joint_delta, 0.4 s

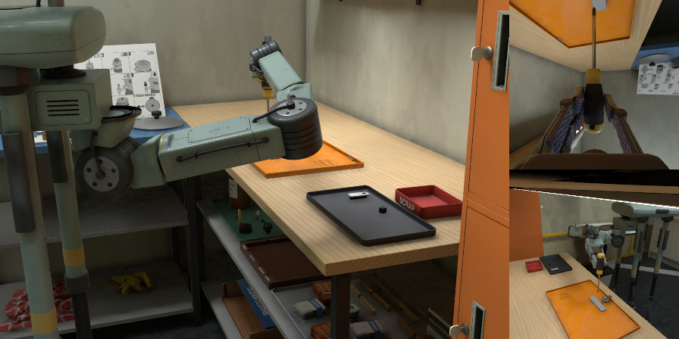R joints 11 99 -73 106 -99 36 23, 590 545 226, 10 94 -34, -99 10 0, 32. Torso joints 491. Base. Camera 407 -1175 482, 8 95 -29, 100 -9 -2

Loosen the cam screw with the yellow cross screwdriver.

R498483482514447479534469
